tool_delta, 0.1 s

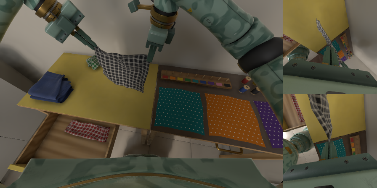R 33 258 321, -17 98 4, 22 0 98, 2. L -185 238 366, 49 86 12, 71 -48 51, 2. Base. Head 0 58. Camera 1305, 0 85 53, 100 0 0

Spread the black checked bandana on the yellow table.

R500509503500500500498 L508503507500500500498 B500500500
